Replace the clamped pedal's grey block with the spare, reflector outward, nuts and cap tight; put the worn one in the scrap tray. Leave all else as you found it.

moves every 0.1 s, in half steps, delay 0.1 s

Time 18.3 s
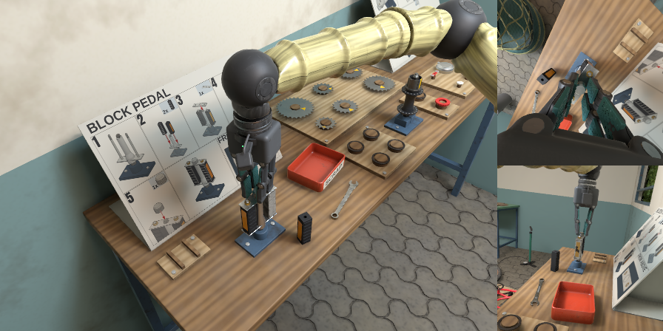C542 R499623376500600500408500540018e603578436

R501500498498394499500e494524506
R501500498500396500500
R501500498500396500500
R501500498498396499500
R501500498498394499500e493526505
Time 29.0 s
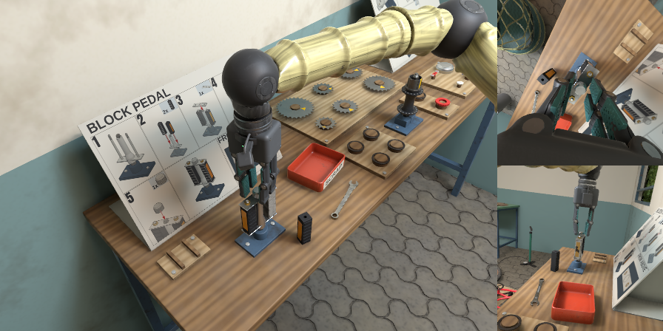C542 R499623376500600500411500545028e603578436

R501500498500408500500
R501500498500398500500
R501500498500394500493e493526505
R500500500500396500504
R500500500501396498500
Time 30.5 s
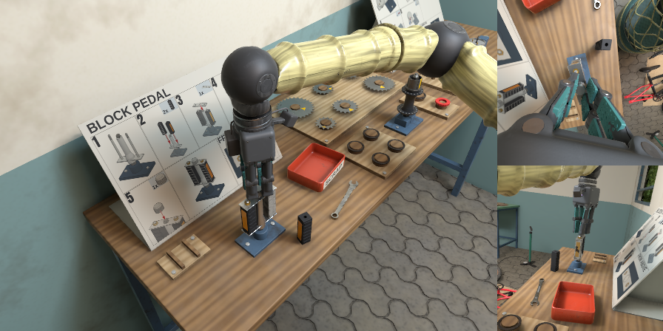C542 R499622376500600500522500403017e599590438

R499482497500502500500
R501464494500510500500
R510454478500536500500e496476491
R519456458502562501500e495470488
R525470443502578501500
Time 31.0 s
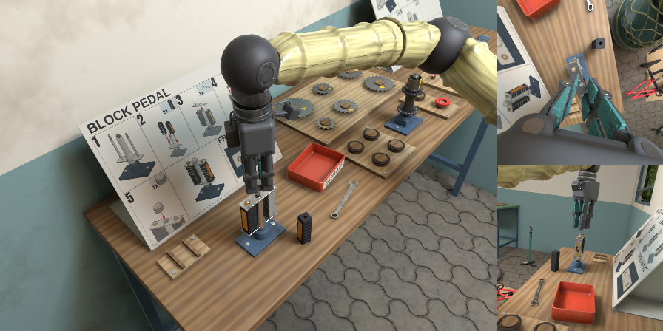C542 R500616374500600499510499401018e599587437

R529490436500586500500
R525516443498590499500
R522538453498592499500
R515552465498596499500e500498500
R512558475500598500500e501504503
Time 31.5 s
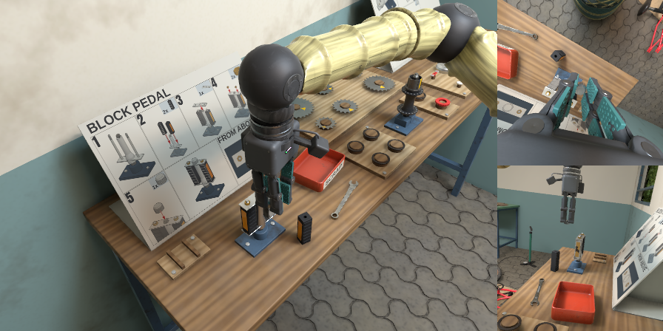C542 R507617360500600500437500423018e599579435

R507564483500600500500
R507566488500600500500
R506568490500598500500
R505570491500596500500
R503572495499592502500e498514503
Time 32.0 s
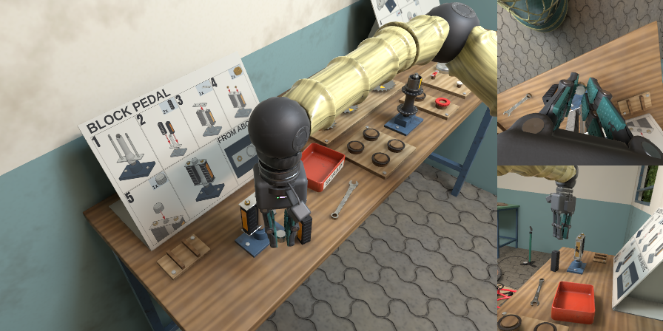C542 R509634355501600500400501503017e599579435

R502572497499588502500e497520505
R502566497500572500500
R502558497500554500500
R501544498502532501500
R500530500
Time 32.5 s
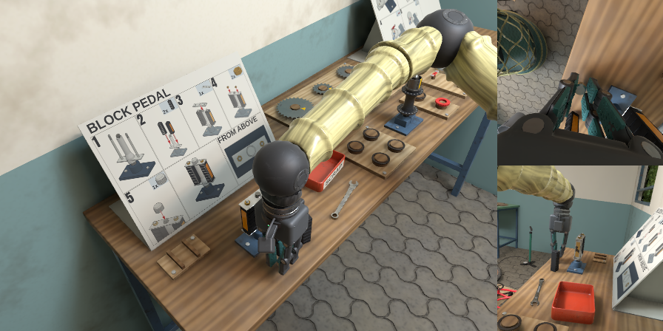C542 R510652354501600500427501568017e598583435

R500516500
hold
hold
R500500500500500500511
hold
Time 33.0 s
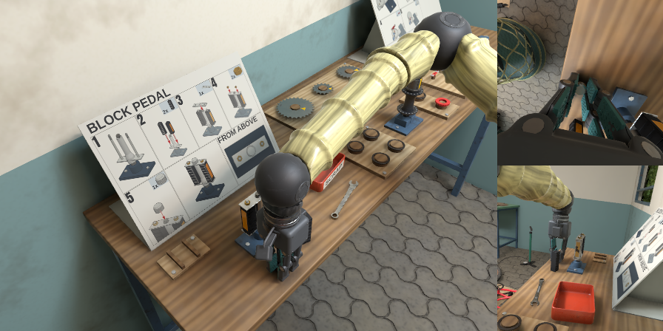C542 R510657354500600500431500572017e597584435

hold
R501498498
R499492497
R498476499500504500500
R500456500500516500500
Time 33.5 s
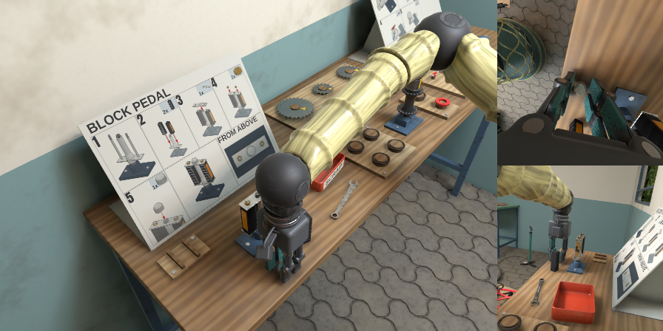C542 R510656354500600500431500572029e597584435

R501434503500540500500
R499420506500564500500e517460494
R498414512500580500500e520456493
R498420520500588500500e524452490
R498424529500592500500e528450491
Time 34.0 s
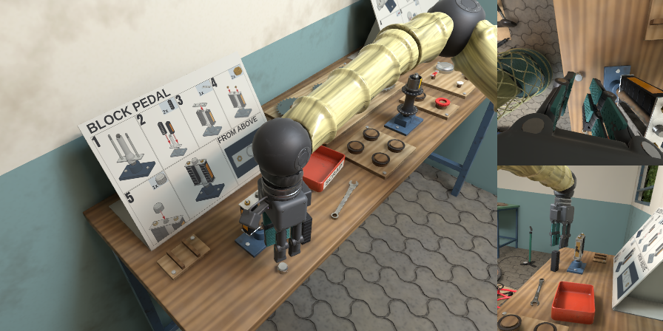C542 R510639356500600500468500595029e601575434

R497430537501592498500e529458493
R494440552501590498500e531464497
R494454561500584500500e534474501
R495468562502572501500e532482504
R497480555503556499500
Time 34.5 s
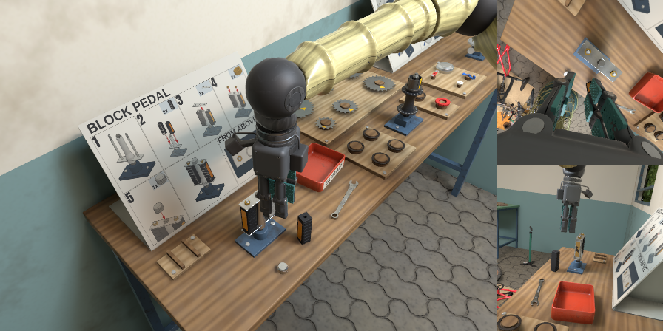C542 R508622367500600499548501588029e610564433

R497492542501536498500
R498496529500520500500
R499500513
R499500502
hold
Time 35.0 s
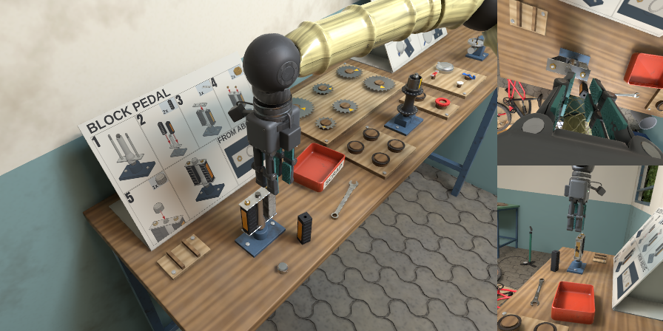C542 R508619378500600499573501569029e614563434

hold
R501516498500500500487
R501532498
R500536500
R498526499
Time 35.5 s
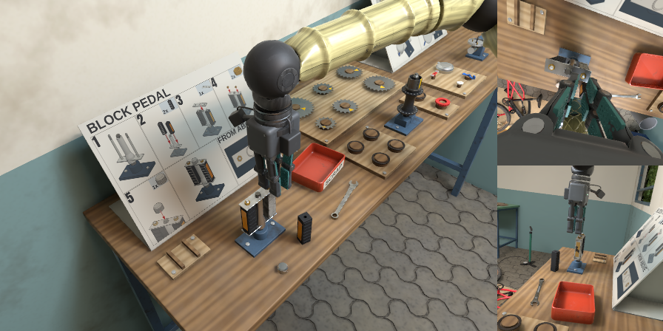C542 R508622377500600499572500569016e614564434

R499512497502500501500
hold
hold
hold
R503502502498474499492
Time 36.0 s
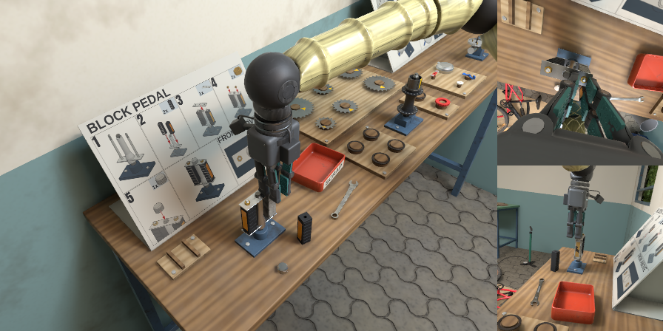C542 R508626377500600500573500569015e613565435

R506502506498446499500
R508502511500422500500e503530515
R505502512500404500500e503532515
R503502515500396500496e501532514
R499502513501398498496e499528511
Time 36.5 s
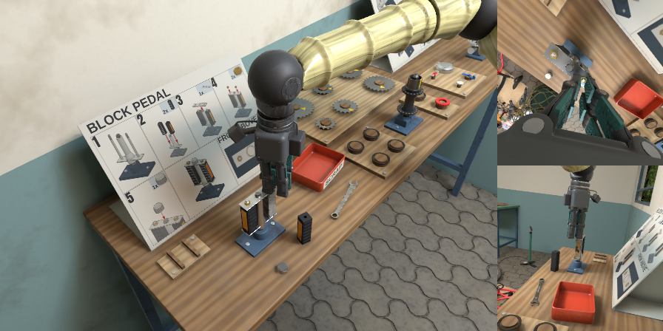C542 R509626379500600500528500596010e614570437

R497502514501398498500e497526510
R493502512498398499500e495526509
R491502511498398499500e493524508
R488502509500398500500e491520504
R487502507500396500500e489520503
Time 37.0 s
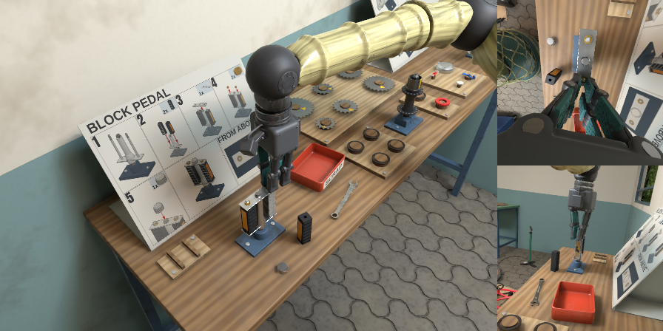C542 R508626384500600500439500579009e614577440

R486502504500398500500e489520503
R486502501500398500500e486518501
R485502498500398500500e486518501
R484502496500396500500e484518500
R483502493500396500500e482520499
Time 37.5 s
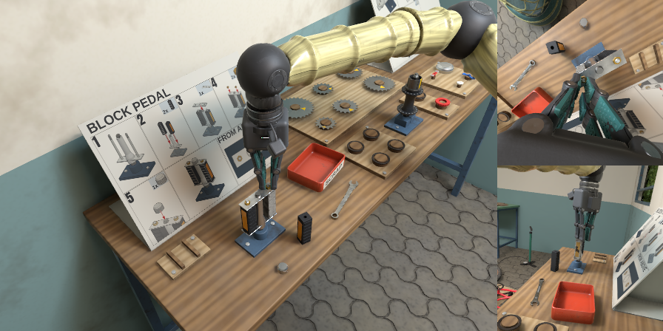C542 R505626385500600500400500507009e610582440

R487502490498410499500
R491502491497426501500
R495502493499456502500
R500502496500482500500
R501502498500496500500
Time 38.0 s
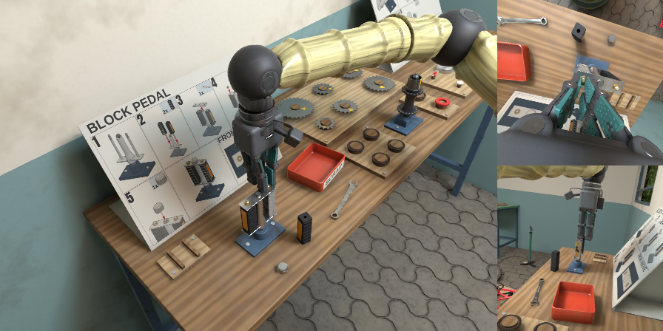C542 R501625384500600500426500433009e607585440

hold
R501502498500502500510
R503498499500520500507
R506494501500544500500
R511494504500572500500
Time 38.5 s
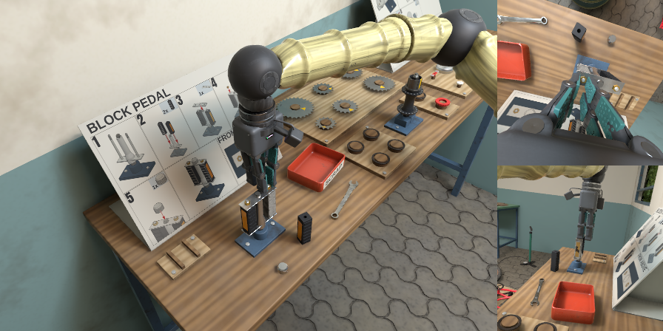C542 R501625384500600500424500435016e607585440

R514494503500594500500e517486503
R515496502503604499500e519486504
R516498500503604499500e515486502
R515500497500604500500
R515500494500602500500
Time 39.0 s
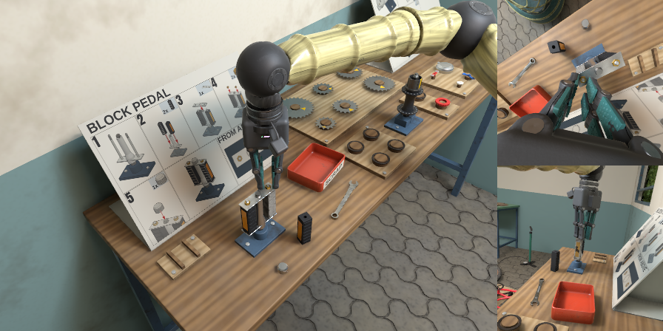C542 R505625385500600500401500512017e611581440

R514498492500602500500
R511498488500600500500
R510498487500600500500e507482495
R506498485502600501500e503484495
R503500483500600500500e500478491
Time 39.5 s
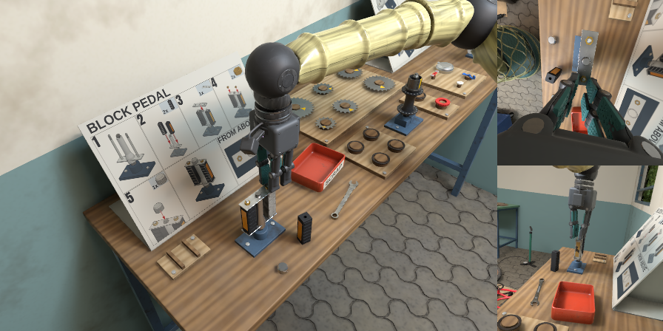C542 R508624383500600500451500587017e614575440

R501500482500602500500e500472488
R500500484500602500500e498472487
R497500485500602500500e496472486
R494502485500592500500e493478487
R492506489502574501500
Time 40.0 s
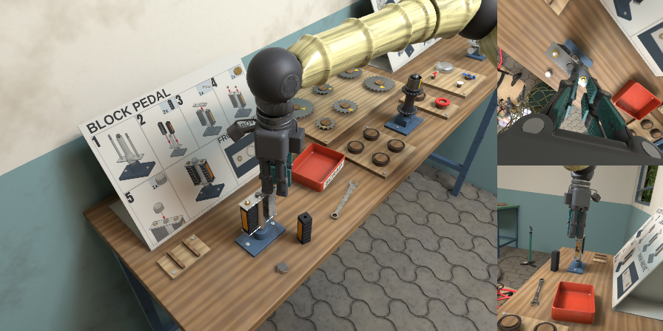C542 R509625379500600500542500591017e614568437

R494506494502546501500
R499502497500518500500
hold
hold
hold
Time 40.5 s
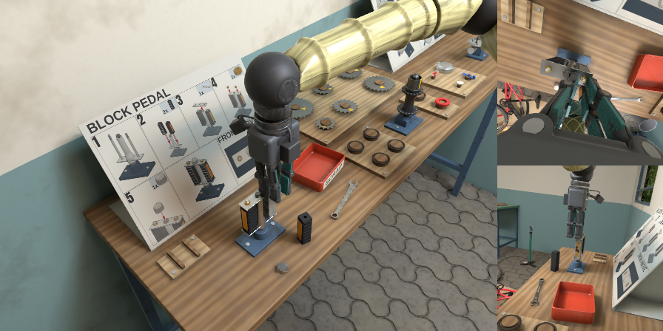C542 R508626377500600500572500569017e613566435

R503502504500474500491
R503502506500448500500
R506500510500422500500
R505500512501404498500
R503500515501396498500e501532514
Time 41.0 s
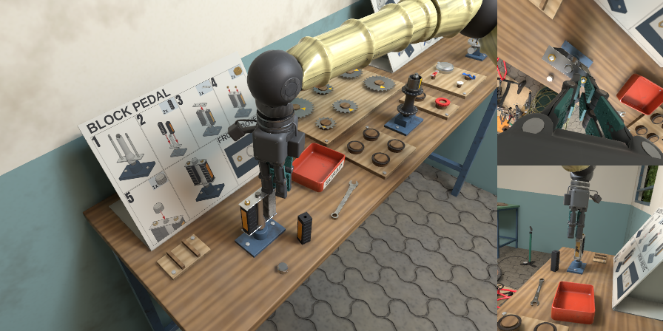C542 R509626379500600500536500593010e614568436

R498500515498396499496e498536515
R497500514498398499500
R493500512500400500500
R491500511502398501500
R488500509500398500500
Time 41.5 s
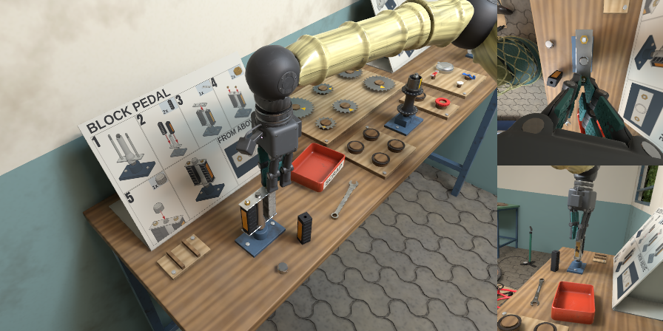C542 R508626383501600500446500584009e614575440

R486500508500398500500e488526505
R485500506499398502500
R485500503499396502500
R484500500500394500500
R484500496500396500500
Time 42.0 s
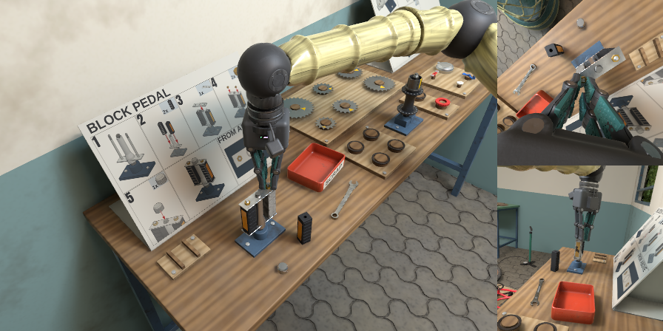C542 R505625385500600500400500504009e611581440

R483500493499398502500e482518499
R488500493499412502500e484520500
R491498492499430502500e488516500
R496498495500460500500
R499500497500486500500
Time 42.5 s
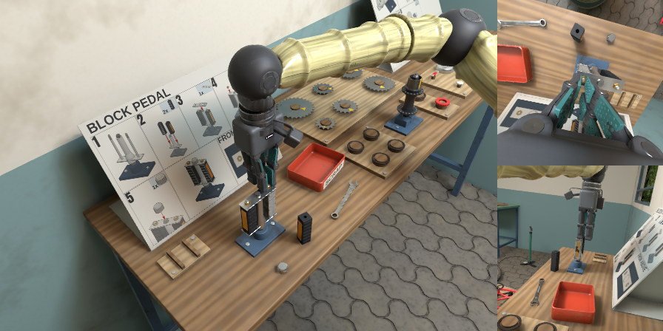C542 R501625384500600500426500432009e607585440

hold
hold
R503496502500524500510
R507492504500552500506
R511490504500578500500
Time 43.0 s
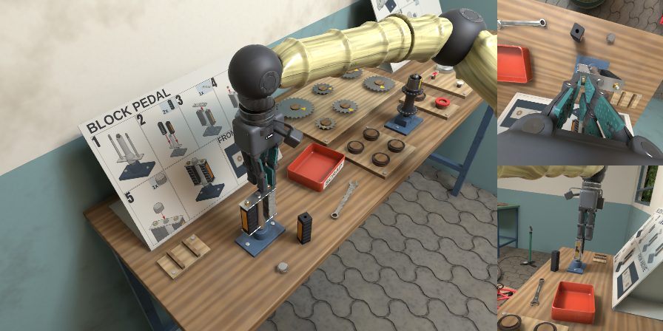C542 R502625385500600500420500440016e607585440

R514494503500596500500
R515498502500604500500e517486503
R517498498502606501500e515488502
R516500495503604499500
R514500492500602500500
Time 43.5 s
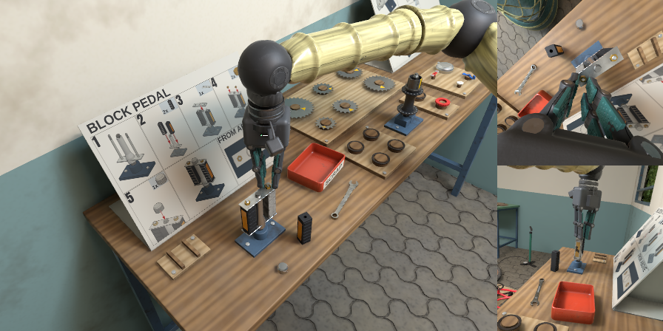C542 R506624385500600500403500525016e611580440

R512498491500602500500
R511498488500600500500
R508500486500600500500e505484496
R506500485500600500500
R504500484500600500500
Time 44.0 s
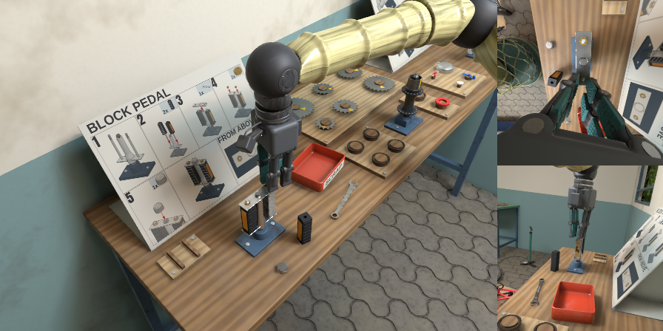C542 R508624382500600500463500593016e614575439

R501498482500602500500
R498500483500604500500
R495500484500602500500e496474486
R493504487502588501500e492482489
R493506492502568501500
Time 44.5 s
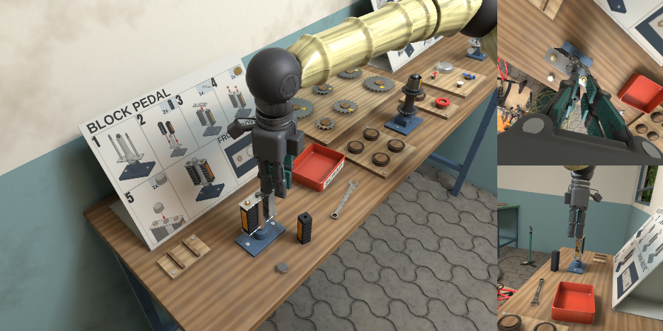C542 R508625378500600500553500585016e614568436

R496504495500540500500
R499502497
hold
hold
R503500502500474500492
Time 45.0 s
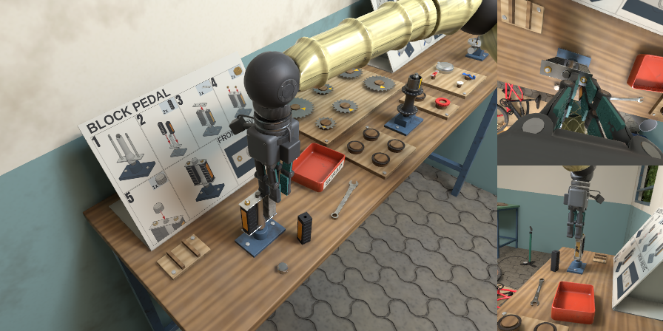C542 R508626377500600500572500569016e613566435

R506500506500446500500
R506500510500422500500
R505500512500406500500
R503500515500398500500e501532514
R501500514500396500500e499532513
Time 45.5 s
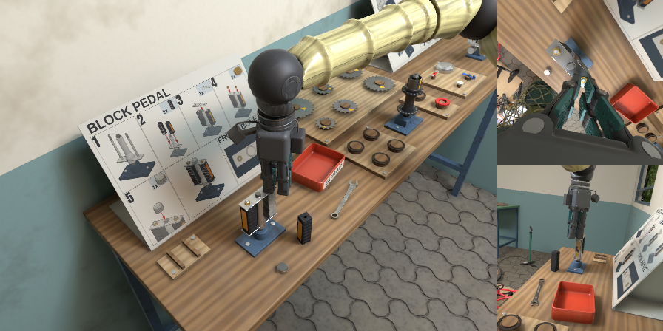C542 R509626380500600500517500598010e615569437

R497500514500400500496e497528510
R493500512500400500500e493526508
R491500511500400500500
R488500509500398500500
R486500508500398500500
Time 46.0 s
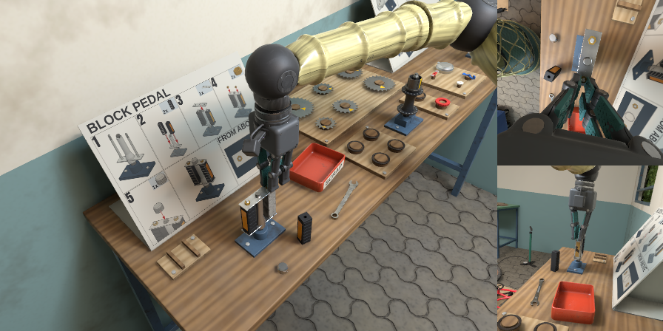C542 R508625384500600499431500572009e614577440

R485500506500398500500
R485500503500398500500e483522502
R485498498501396503500e483524502
R484498496499394502500e482520499
R485498494500398500500e485514498
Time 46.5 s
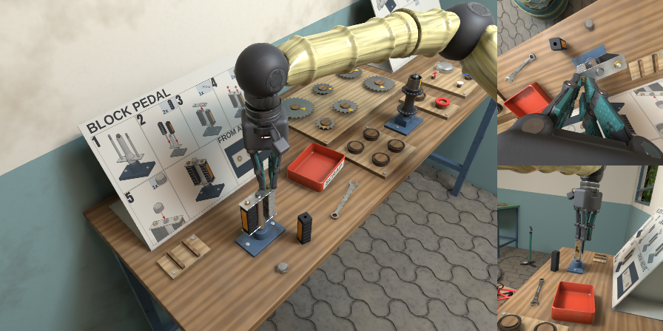C542 R504625385500600500401500485009e610582440

R489498491500412500500e485512498
R491498492499430502500
R496500495499460502500
R499500497500486500500
hold
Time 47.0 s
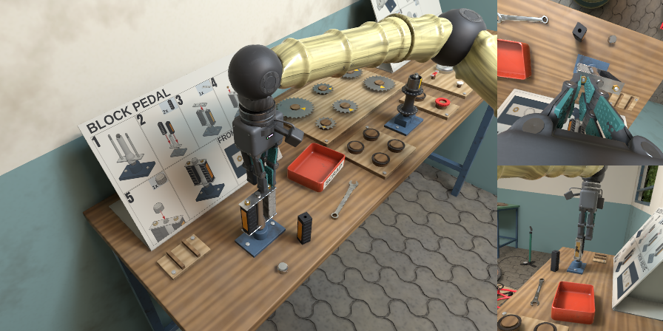C542 R501625384500600500428500430009e607585440

hold
R504496500500526500510
R508492502500554500507
R511490504500578500500
R514494503500594500500e517488503
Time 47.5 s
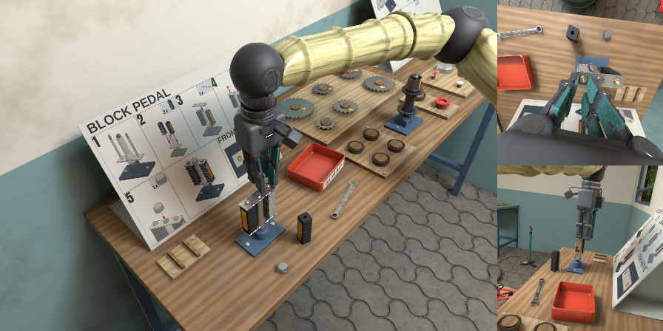C542 R502624385500600500413500451017e608583440

R515498502500604500500e517488503
R516500500500604500500e518484501
R515498497500604500500e516482500
R514498492500602500500e513482498
R513500489500602500500e511480497
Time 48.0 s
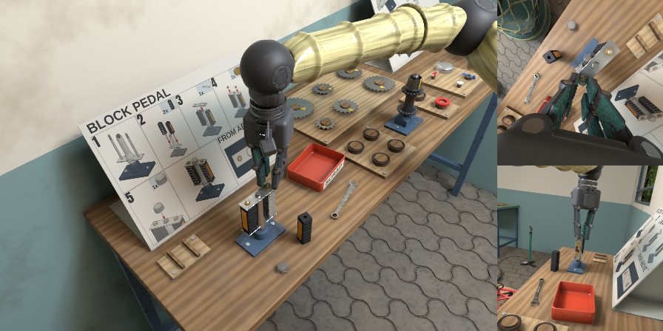C542 R506624385500600500410500543017e612579440

R511500488501600498500e507480495
R510498487501600498500
R506498485502600501500
R503500483502600501500
R501498482500600500500
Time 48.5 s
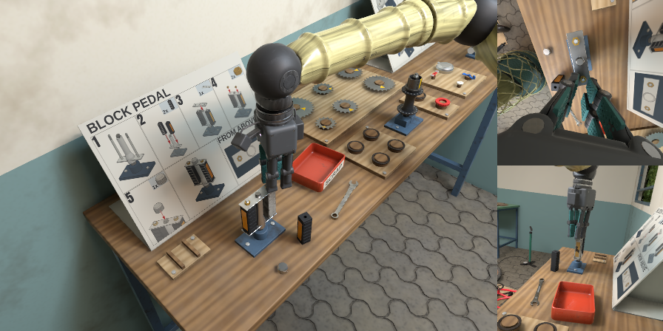C542 R509624382500600500481500598017e614573439

R498500483500602500500e497478489
R497500485500602500500e495480488
R493504487500590500500
R493506492500568500500
R496504495500540500500
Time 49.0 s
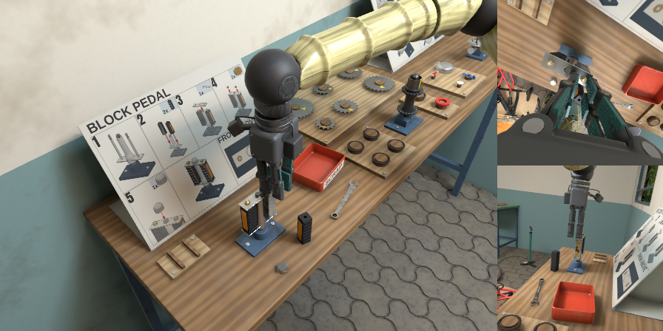C542 R508625378500600500563500577017e614567435

R499502497
hold
hold
R502500501500474500490
R506500506500446500500
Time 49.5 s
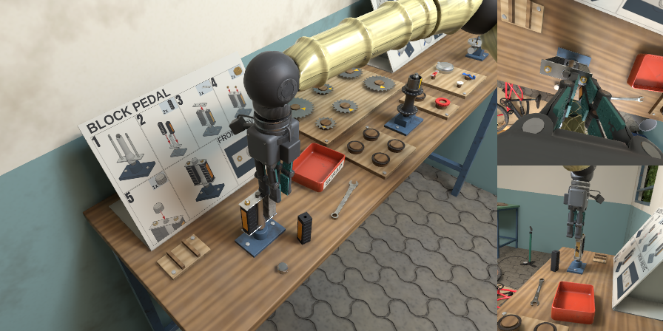C542 R508625377500600500571500571016e613565435

R506500510500422500500
R505500512500406500500e505532516
R503500515500398500500e502534517
R498500515500398500496e501530514
R497500514500398500500
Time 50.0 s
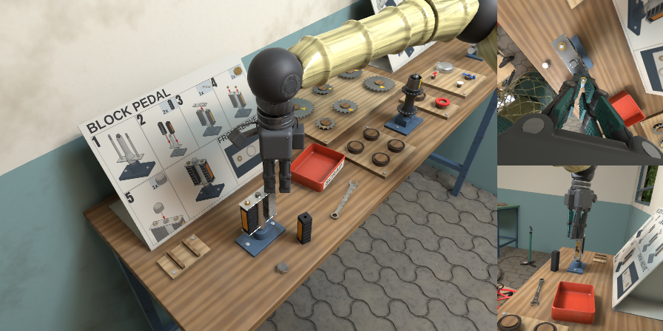C542 R509625381500600500498500600009e614571438

R493500512500398500500
R491498511500398500500
R488498509500398500500
R487498507499400502500e490524506
R486498504499400502500e488526505
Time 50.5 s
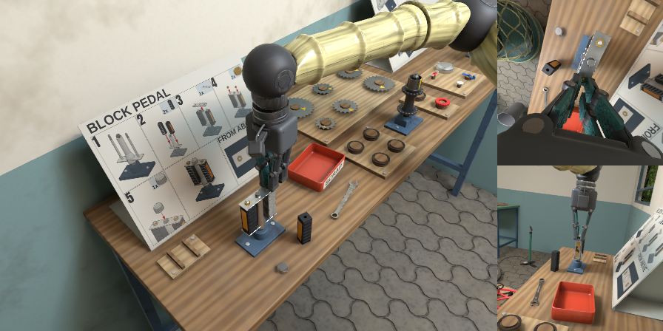C542 R507625385501600500418501558009e613577440

R485498503499396502500e487520502
R485498498500396500500e484518500
R484498496500396500500e482518499
R485498494499396502500e482518499
R489498491499410502500
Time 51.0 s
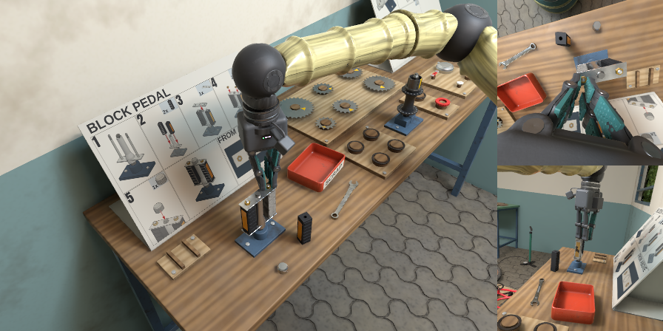C542 R503625385501600500406501466009e609582440

R491498491499432502500
R497498494500462500500
R499498497500486500500
hold
hold
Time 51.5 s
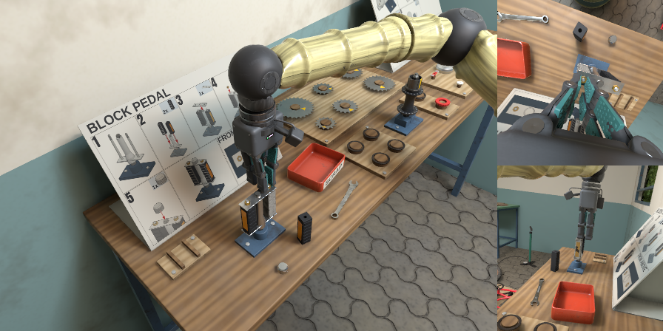C542 R501625384500600500428500430009e607584440

R504494500498524499510
R508492502500552500507
R511492504500578500500
R514496503500596500500e515488502
R515498502500604500500e515488502
